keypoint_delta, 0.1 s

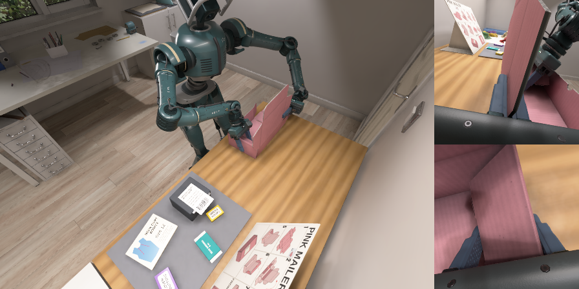R 132 774 660, 35 88 -33, -64 -3 -77, 63. L 318 680 774, -63 -1 -77, -77 8 63, 2. Base. Camera 1621, -1 76 65, 100 1 0

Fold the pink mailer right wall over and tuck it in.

R498519499511497508495499491 L503500500503500497496500503 B500500500
